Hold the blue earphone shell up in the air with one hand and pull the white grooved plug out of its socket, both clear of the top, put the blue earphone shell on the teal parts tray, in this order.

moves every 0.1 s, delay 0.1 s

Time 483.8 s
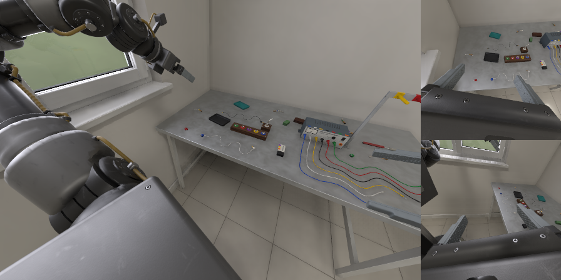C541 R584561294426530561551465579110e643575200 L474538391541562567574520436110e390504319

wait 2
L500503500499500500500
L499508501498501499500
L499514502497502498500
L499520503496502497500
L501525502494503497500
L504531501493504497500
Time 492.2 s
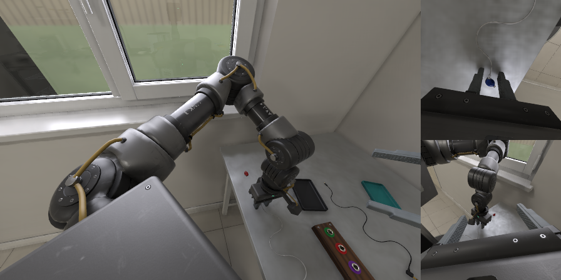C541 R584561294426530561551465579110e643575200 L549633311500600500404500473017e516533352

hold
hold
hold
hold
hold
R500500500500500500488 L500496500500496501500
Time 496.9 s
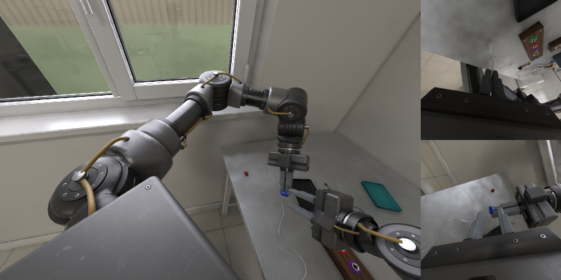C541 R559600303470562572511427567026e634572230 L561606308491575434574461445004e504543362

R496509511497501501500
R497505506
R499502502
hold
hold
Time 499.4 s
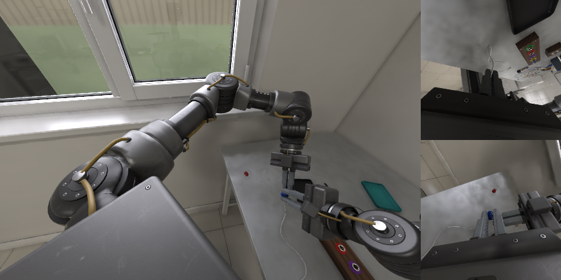C541 R558602306470564571512429569013e632573232 L566611312491575434574461445004e510544358

L505504504
L502502502501500500500
hold
hold
R512499497498503499500 L498501499501505498500
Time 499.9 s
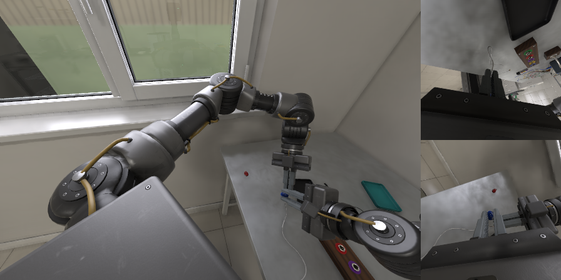C541 R558602306470564571512429569013e632573232 L568612313491575434574461445004e511544357

R525499495496505497500e509476490 L496503499502510495500
R540500494493508495500e513464485 L493504499503515493500
R547502494492509494500e514459481 L492504499504517492500
R551504497492510493500e511464482 L491504499505519492500
R553505500492510493500e509473484 L492505499505519491500
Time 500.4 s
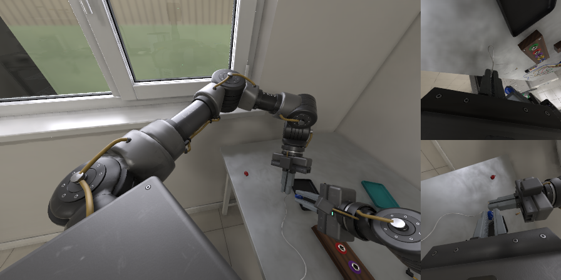C541 R576603304484572567515435574013e638559225 L565614313484580442554457428004e513540355

R552507504493510494500 L492505499505519491500
R553507507493510494500e504484491 L492505500505519491500
R552509509494509493500e502482495 L492505500505519491500
R551508511495509493500 L492505500505519491500
R549509512496508494500 L492505499505519492500
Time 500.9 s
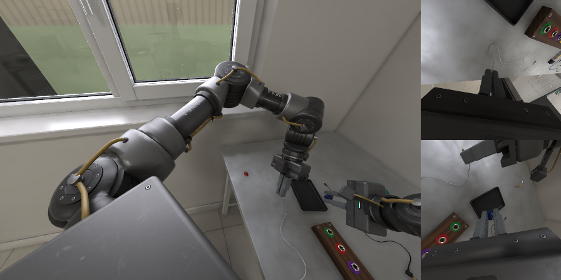C541 R598606307500580561520441578013e640551221 L561616313480586453525458413004e514534353

R549509514497508495500 L493505499505519492500
R549511514497506496500 L493505499504519492500
R548512514498505496500 L493505499504519491500
R547511514499504497500 L493505500505519491500
R546511514499503497500 L493505500505519491500
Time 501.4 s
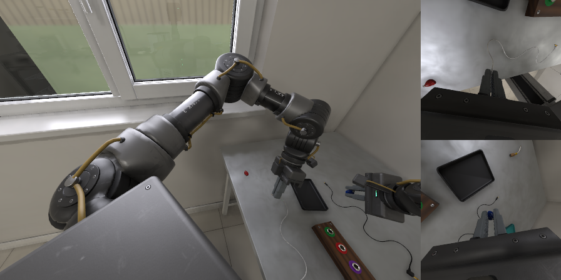C541 R622611314512582556524443579013e640553221 L558618312480592466491464407004e514530352

R547512515500503498500 L493505499505519491500
R547512515500502498500 L493505500504519491500e498489498
R547513515 L493506500504519491500e498489498
R547512514500501498500 L494506499504519491500e498492499
R546513513 L494506499505519491500e498496500
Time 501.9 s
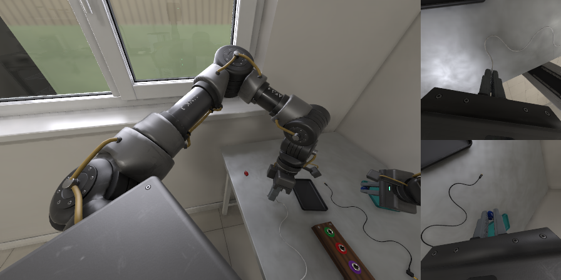C541 R644617321516583554526444578013e639556223 L555622312486597479457475413004e514526351

R545512513 L494507499505519491500
R541511511e493498517 L494508499505519491500
R537509509e492493517 L494510499504518492500
R530507507e493491517 L495512499504517492500
R523505505e492494514 L495514499503515493500
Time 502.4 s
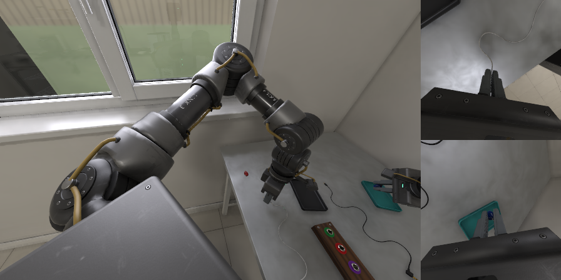C541 R664622326517582554526443578013e635555231 L552626311495599490430490430004e513526351

R514502503e497496509 L496516499503512494500
L497515499502510496500
L498513499502508497500
L499509499502506497500
hold
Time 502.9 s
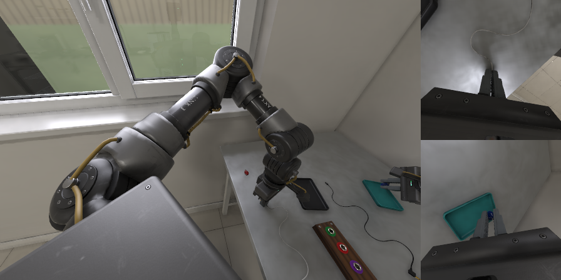C541 R669622327517582554525443578013e634553233 L551631311502600495418498443004e514528352

hold
L499501500
hold
hold
L500500500 B500500500
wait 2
